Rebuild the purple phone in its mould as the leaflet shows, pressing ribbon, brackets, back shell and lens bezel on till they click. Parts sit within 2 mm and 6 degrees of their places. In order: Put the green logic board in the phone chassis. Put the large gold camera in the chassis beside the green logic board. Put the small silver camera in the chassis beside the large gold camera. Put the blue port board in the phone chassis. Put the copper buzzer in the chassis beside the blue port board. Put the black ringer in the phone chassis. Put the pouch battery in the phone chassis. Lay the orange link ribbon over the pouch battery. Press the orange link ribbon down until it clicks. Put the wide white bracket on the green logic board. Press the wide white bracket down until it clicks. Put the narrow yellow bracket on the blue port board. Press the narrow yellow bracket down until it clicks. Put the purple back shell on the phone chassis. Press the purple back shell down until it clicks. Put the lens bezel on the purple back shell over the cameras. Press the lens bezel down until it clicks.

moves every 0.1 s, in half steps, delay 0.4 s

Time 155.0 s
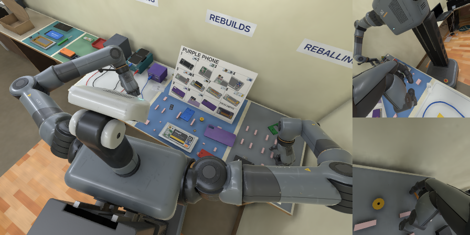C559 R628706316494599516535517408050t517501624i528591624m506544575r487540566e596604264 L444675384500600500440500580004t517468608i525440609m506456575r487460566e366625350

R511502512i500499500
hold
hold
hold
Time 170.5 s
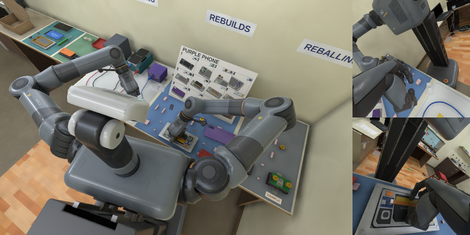C559 R504708343503600503418504443005t517531607i525561608m506544571r487540564e580612318 L444675384500600500440500580004t517468608i525440609m506456575r487460566e366625350

Rm500500504
R500498500t500505500i499495500
R500496500498500501500t500505500
R500494500497500503500i499495500
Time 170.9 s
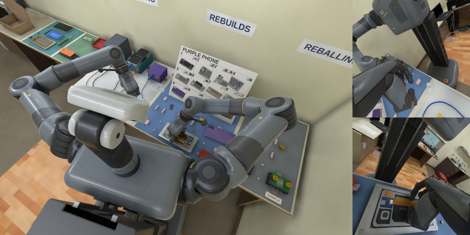C559 R504707343503600503418504443005t517532607i525561608m506544571r487541563e581612317 L444675384500600500440500580004t517468608i525440609m506456575r487460566e366625350

R498496501t500503500i499495500
R498500501499502502500t500502500i500495500
R498504501497500503500t500503500i499495500
R501506502t500503500
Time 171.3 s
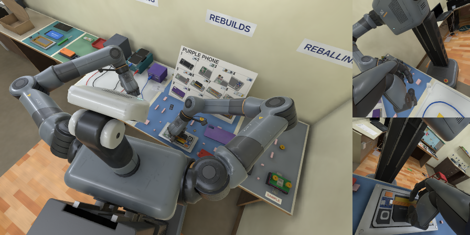C559 R504707343503600502418504443000t517534607i525558609m506544575r487541566e581612317 L444675384500600500440500580004t517468608i525440609m506456575r487460566e366625350

R500510500t500504500
R500512500t500504500
R500514500t500501499i500498499
R499516498i500497498m500500498r500500498
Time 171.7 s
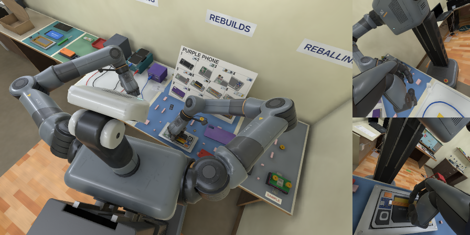C559 R503707343500600500418501443000t517537607i524552609m506544575r487541566e581613317 L444675384500600500440500580004t517468608i525440609m506456575r487460566e366625350

R499518498i500497499m500500497r500500497
hold
Rm500500497r500500497
hold
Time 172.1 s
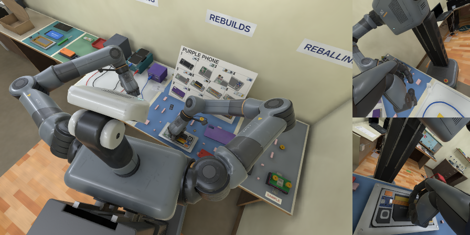C559 R503708344500600500418500443000t517540607i524551609m506544575r487541566e581614318 L444675384500600500440500580004t517468608i525440609m506456575r487460566e366625350

hold
R502496501t501501501i500500501m500500499 L486500504
R499478502500502500500t501496502i501507502m500500501r500500502 L471498508500498500500
R480462511500508500500t500490501i501514501m500500504r500500504 L451496509500494500500
R460458521500514500500t500488502i502515501m500500505r500499504 L432496509500490500500
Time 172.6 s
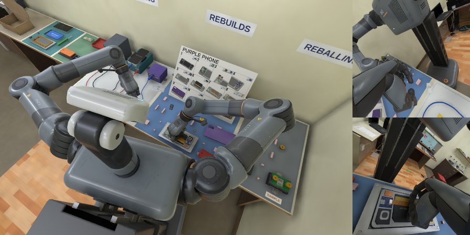C559 R503708343500600500418500443000t517538606i524550607m506544570r487541562e580614318 L444675384500600500440500580004t517468608i525440609m506456575r487460566e366625350

R436466533500522500500i501511500 L412496513500482500500
R420478542500528500500t500496500 L399498516500474500500
R413486547500530500500r500500501 L395500519500468500500
R412492550500530500500 L395500517498466501500
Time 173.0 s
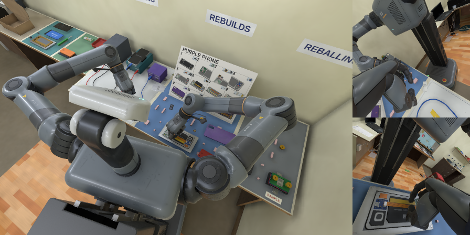C559 R500703345500600500415500447002t517533607i525559609m506544572r487541565e580612317 L436675386500600500438500578004t517468608i525440609m506456575r487460566e363622347

R412496550502532499500 L395500517498464501500
R411502548502532501500 L395502517501460502500
R413506547502532501500 L395502517501460502500
R413512547502532499500 L397502517500460500500
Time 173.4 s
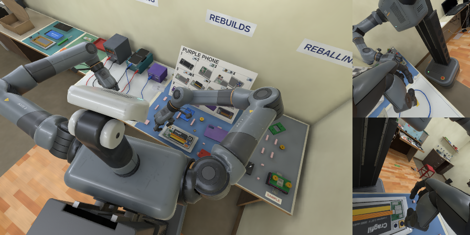C559 R483698354500600499406500465012t517526608i526567609m506544575r487540567e572610325 L415675389500600500423500564004t517468608i525440609m506456575r487460566e356612334

R413518547502530499500 L397504517500462500500
R417526546502530501500 L397504517501466502500
R435532538502524501500 L412502513501476502500
R457532526502516499500 L432502509500484500500
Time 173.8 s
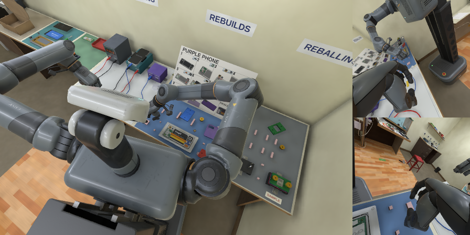C559 R464699365500600499401500488012t517526608i526567609m506544575r487540567e559610335 L392675393500600500408500539004t517468608i525440609m506456575r487460566e355602325

R477526514502510499500 L454502508
R491520506 L472500503499498502500
R501512502 L486498502
hold
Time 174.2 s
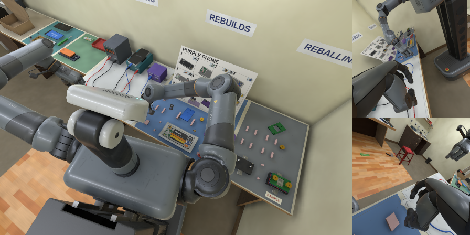C559 R448705373500600499400500507012t517526608i526567609m506544575r487540567e542612341 L371675396501600500402500518004t517468608i525440609m506456575r487460566e355598322

hold
R499500498 L502500499
hold
hold
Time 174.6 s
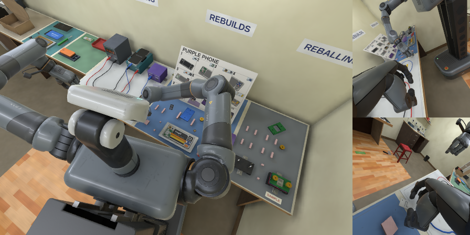C559 R446708375500600500401500510012t517526608i526567609m506544575r487540567e538615342 L365675397500600500401500515004t517468608i525440609m506456575r487460566e355600323

R498508499
R493516498
R493518498
R498514499
R500510500
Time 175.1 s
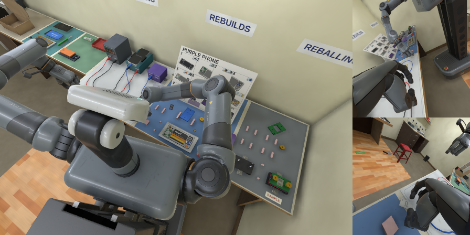C559 R446708374500600500400500510012t517526608i526567609m506544575r487540567e538615342 L365675397500600500401500516004t517468608i525440609m506456575r487460566e355600323

R500506500
hold
hold
Rt500503500i500498500
